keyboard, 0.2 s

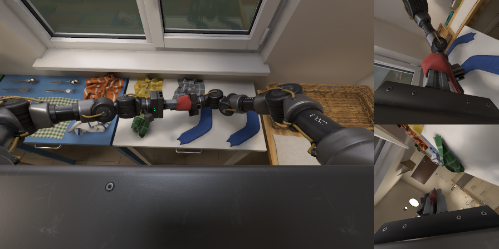R -71 613 389, -98 8 -16, 16 79 -60, 4. L -28 529 351, 96 18 19, -14 97 -22, 4. Base. Head 0 64. Camera 1538, 0 90 43, 100 0 0

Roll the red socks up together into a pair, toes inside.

R> a2 f2 w6 i7 q1 L> a2 f9 w1 k3
